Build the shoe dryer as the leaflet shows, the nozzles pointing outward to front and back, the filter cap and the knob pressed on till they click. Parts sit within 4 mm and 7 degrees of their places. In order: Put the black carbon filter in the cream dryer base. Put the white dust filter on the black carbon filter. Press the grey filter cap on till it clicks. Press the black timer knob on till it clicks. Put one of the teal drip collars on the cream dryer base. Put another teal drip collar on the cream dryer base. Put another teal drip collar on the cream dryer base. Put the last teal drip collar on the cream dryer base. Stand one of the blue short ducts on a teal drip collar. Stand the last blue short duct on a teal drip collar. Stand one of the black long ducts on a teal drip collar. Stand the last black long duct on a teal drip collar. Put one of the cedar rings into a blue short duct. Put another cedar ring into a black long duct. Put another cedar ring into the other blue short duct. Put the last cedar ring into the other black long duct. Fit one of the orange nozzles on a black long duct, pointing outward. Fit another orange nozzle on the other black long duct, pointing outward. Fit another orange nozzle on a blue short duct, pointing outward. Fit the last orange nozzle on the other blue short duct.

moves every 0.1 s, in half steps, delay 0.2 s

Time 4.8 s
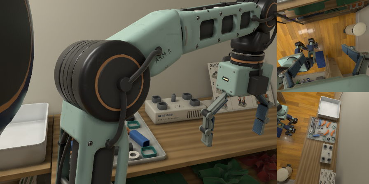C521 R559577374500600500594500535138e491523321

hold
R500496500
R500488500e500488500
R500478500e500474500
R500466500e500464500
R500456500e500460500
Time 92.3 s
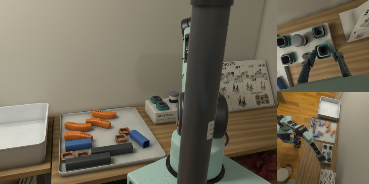C521 R581617555494596526596499527057e551523461

R500516500
R500516500
R500518500
R500522498
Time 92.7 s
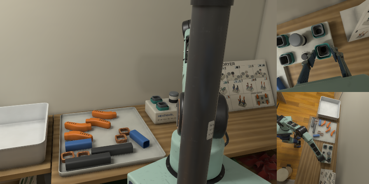C521 R582620555493597525596500527057e552525462

R500526498e496514509
R500528500
R500526500
R500514500
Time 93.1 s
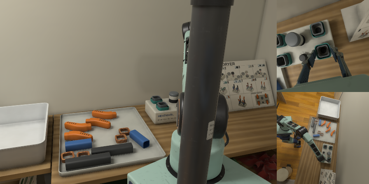C521 R582625555492596525596500527057e551527463

hold
hold
R500506500500500502519
hold
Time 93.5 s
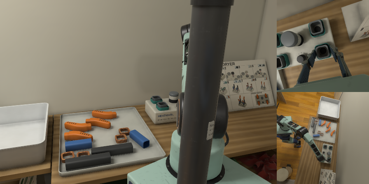C521 R582628555493597525596500527057e551529463

hold
hold
hold
hold
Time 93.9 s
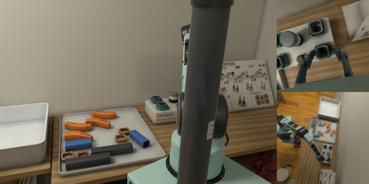C521 R582629555492597525596501527077e551529464

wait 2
R502480488
R501460474500498498500
R484446456499492496500
R460448443497484495500
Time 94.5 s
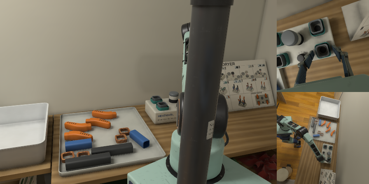C521 R582626553492597525596501527077e551527463

R437460439497478495500
R420476439495474493500
R408490441496472491500
R403498446496470491500
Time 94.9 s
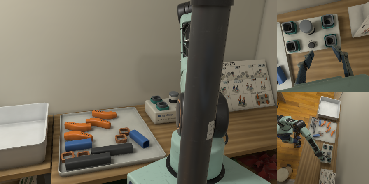C521 R572616541493597523592497539077e545511454

R404504448495470493500
R406506451495472493500
R403508452495470493500e449478471
R403506452495470493475
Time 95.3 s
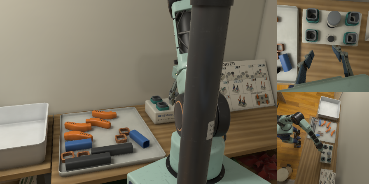C521 R554616531494598520582493556077e535501445

R404508450495470493500
R406506451495472493500
R405506453495472495500
R403508452495470495500
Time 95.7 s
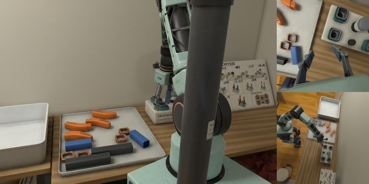C521 R530617519496599516565490575077e525496439

R404508450495470495500
R406506451495470495500
R404506450495470495500
R403506452495470495500
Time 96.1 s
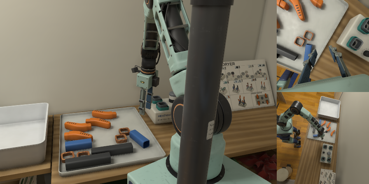C521 R510619509497599512546490588052e517494433

R405506453495470497500
R406508451495470497500
R408508451495472497500e459508482
R402506450496470497500
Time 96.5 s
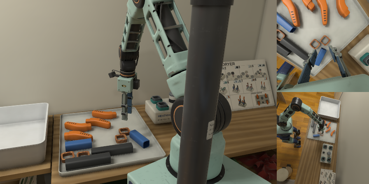C521 R489620498498600508525492597052e509494428

R403506452496470497500
R407508453495470497500
R405510453494470499500
R406512451494470499500
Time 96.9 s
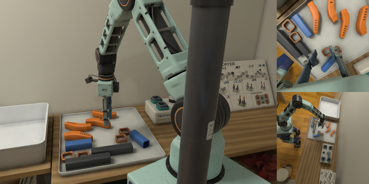C521 R468622488500600505502495600052e500495425

R409516453496472499500
R415524457496474499500
R437534467496480499500
R463538480498488500500
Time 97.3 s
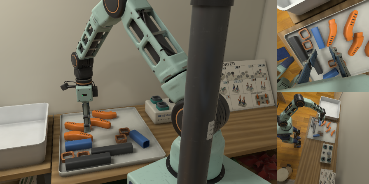C521 R447625478501600501480499598052e492500423

R483534493
R494526499
R500514500
hold
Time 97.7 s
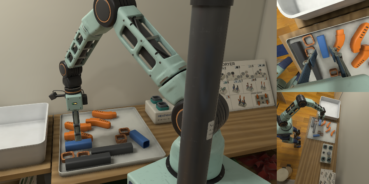C521 R440632474502600500472501596052e485506425

R500500500
hold
hold
R502518502500500502500
R501534504
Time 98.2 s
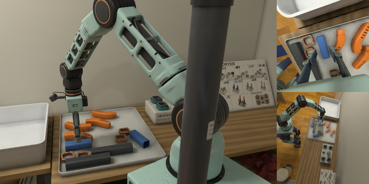C521 R440634474501600500472500596052e485507425

R501542504
R500540502502500500500
R500534498
R500524498e488512500
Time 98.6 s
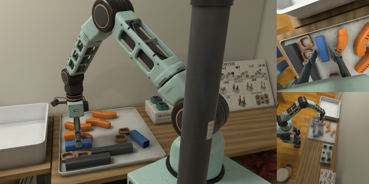C521 R440641475501600500472500596052e484510428

R500512500
hold
hold
R500500500500500500460
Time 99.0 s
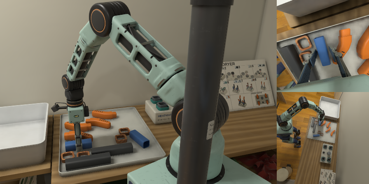C521 R440645475501600500472500596052e481513428

R500500500500500500460
R500500500500500500460
R500498500500500500460
R500500500500500500490
R500500500500500500490
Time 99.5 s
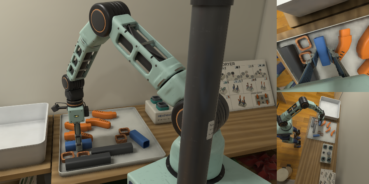C521 R440645475501600500472500596035e481513428

R500500500500500500490
hold
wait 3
R500478500
R505456503500500498500
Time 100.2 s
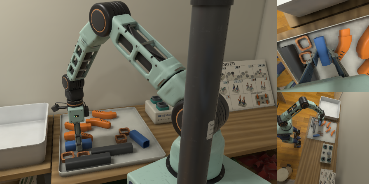C521 R440645475501600500472500596034e482513428

R520436514502500490500
R536430525504500482500
R551436539507500475500
R566446548508500469500
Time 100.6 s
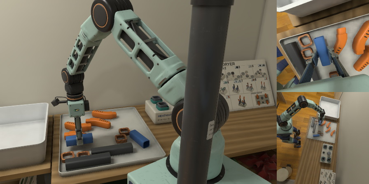C521 R442637476503600501472500596034e484509426

R571458553509500465500
R571470553511500465500
R573476553511500465500
R573478553511500465500
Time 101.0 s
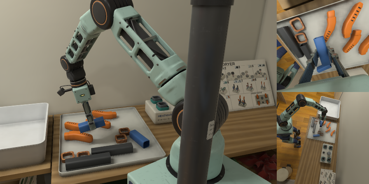C521 R455624485524597506472500596034e483508423

R571480553511500465500e471534502
R573482553511500464500
R571482553511500465500
R571482553511500465500
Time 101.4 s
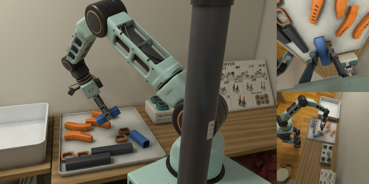C521 R471619497548587513473500596034e479513424

R573482553511500465500
R571482551511500465500
R571480551511500465500
R571480553509498465500
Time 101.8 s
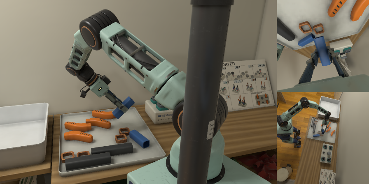C521 R487615508568570519473500596034e474522427

R571480553509498465500
R571480551511500467500
R571482551511500467500
R571482551511498465500
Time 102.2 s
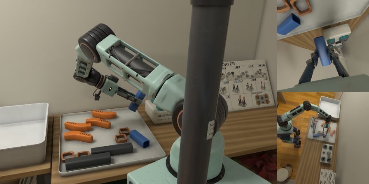C521 R503610520584549523473501596034e472533432

R571484553511498465500
R571486553511498465500
R569492550509500467500
R562500545508500469500
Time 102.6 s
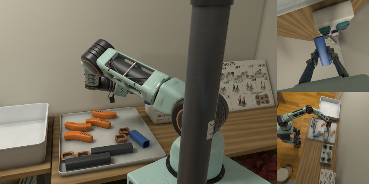C521 R518606531593524526473500596034e472545439

R548516534507498477500
R528528522505498487500
R513528509502498492500
R505522503
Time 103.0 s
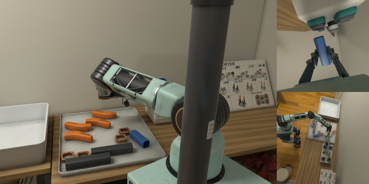C521 R532607541596502526474500596034e477562447

R500512500
hold
R500502500
hold
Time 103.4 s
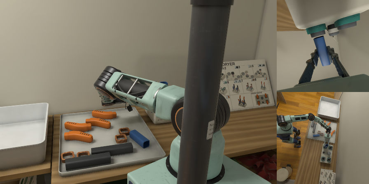C521 R533611542596498527473501596034e478568448

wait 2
R498504500502500500500
R498508502504500501500
R498512502
R500516502
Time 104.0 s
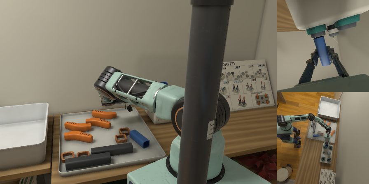C521 R533612542596498527473500596034e478568448

R500522500
R502528500
R502528500
R502524500
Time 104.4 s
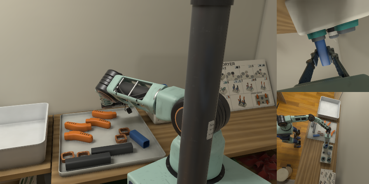C521 R533615542596498527473499596034e480571449

R502514500
hold
R502506500
hold
